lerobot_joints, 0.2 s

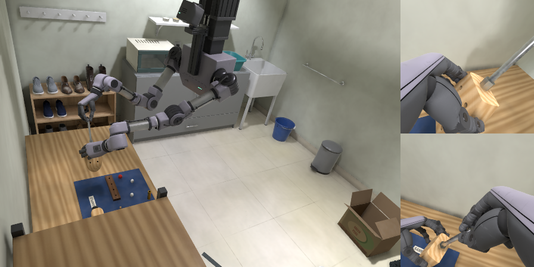R joints 37 -9 92 8 -83 26, 671 -136 378, 13 51 -85, 98 -19 4, 0, tips 15 39 124, 21 53 125, 5 55 125, -12 41 58, -27 39 53. L joints 55 -14 33 38 -57 -5, 694 -52 246, -21 -65 -73, -96 29 2, 73, tips 14 -5 124, 25 -92 128, 5 -93 126, -15 -91 121, -31 -61 109. Torso joints 626. Base. Camera 1201 1080 1200, -64 -54 -54, -72 67 18
{"right_j1.pos": 37.4, "right_j2.pos": -8.6, "right_j3.pos": 91.5, "right_j4.pos": 8.5, "right_j5.pos": -82.6, "right_j6.pos": 25.8, "right_grip.pos": 0, "right_thumb_x.pos": 15.0, "right_thumb_y.pos": 39.0, "right_thumb_z.pos": 124.2, "right_index_x.pos": 21.0, "right_index_y.pos": 53.3, "right_index_z.pos": 125.0, "right_middle_x.pos": 5.0, "right_middle_y.pos": 54.5, "right_middle_z.pos": 125.5, "right_ring_x.pos": -11.6, "right_ring_y.pos": 41.3, "right_ring_z.pos": 57.8, "right_little_x.pos": -27.4, "right_little_y.pos": 38.5, "right_little_z.pos": 53.0, "left_j1.pos": 54.9, "left_j2.pos": -13.9, "left_j3.pos": 33.1, "left_j4.pos": 38.1, "left_j5.pos": -56.8, "left_j6.pos": -4.9, "left_grip.pos": 76, "left_thumb_x.pos": 14.3, "left_thumb_y.pos": -5.1, "left_thumb_z.pos": 124.4, "left_index_x.pos": 24.6, "left_index_y.pos": -92.4, "left_index_z.pos": 128.0, "left_middle_x.pos": 5.0, "left_middle_y.pos": -93.3, "left_middle_z.pos": 125.5, "left_ring_x.pos": -14.8, "left_ring_y.pos": -91.3, "left_ring_z.pos": 121.4, "left_little_x.pos": -31.0, "left_little_y.pos": -61.0, "left_little_z.pos": 109.1, "t1.pos": 626.0, "forward.pos": 0.0, "left.pos": 0.0, "turn_left.pos": 0.0}

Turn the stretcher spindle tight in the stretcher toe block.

{"right_j1.pos": 41.6, "right_j2.pos": -14.1, "right_j3.pos": 85.2, "right_j4.pos": -9.4, "right_j5.pos": -89.4, "right_j6.pos": 47.7, "right_grip.pos": 0, "right_thumb_x.pos": 17.3, "right_thumb_y.pos": 59.0, "right_thumb_z.pos": 116.2, "right_index_x.pos": 20.1, "right_index_y.pos": 44.3, "right_index_z.pos": 121.3, "right_middle_x.pos": 5.0, "right_middle_y.pos": 43.6, "right_middle_z.pos": 119.6, "right_ring_x.pos": -11.5, "right_ring_y.pos": 41.9, "right_ring_z.pos": 56.5, "right_little_x.pos": -27.2, "right_little_y.pos": 38.8, "right_little_z.pos": 51.9, "left_j1.pos": 55.1, "left_j2.pos": -13.9, "left_j3.pos": 32.9, "left_j4.pos": 38.4, "left_j5.pos": -56.6, "left_j6.pos": -5.0, "left_grip.pos": 60, "left_thumb_x.pos": 17.2, "left_thumb_y.pos": -41.1, "left_thumb_z.pos": 118.8, "left_index_x.pos": 23.7, "left_index_y.pos": -79.9, "left_index_z.pos": 129.6, "left_middle_x.pos": 5.0, "left_middle_y.pos": -80.8, "left_middle_z.pos": 125.1, "left_ring_x.pos": -14.8, "left_ring_y.pos": -88.3, "left_ring_z.pos": 121.7, "left_little_x.pos": -31.6, "left_little_y.pos": -61.9, "left_little_z.pos": 109.6, "t1.pos": 626.1, "forward.pos": 0.0, "left.pos": 0.1, "turn_left.pos": 0.0}
